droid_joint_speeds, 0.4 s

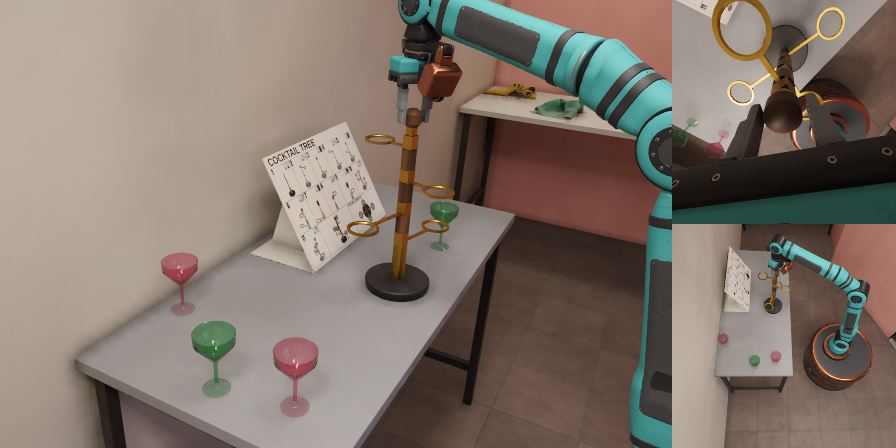R joints 0 6 74 1 100 -165, 700 -1 406, 0 1 -100, -26 -96 -1, 46. Camera -118 902 707, 69 -59 -42, -64 -77 4

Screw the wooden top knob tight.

[-0.01, 0.00, 0.00, -0.02, 0.01, 0.00, 0.95]
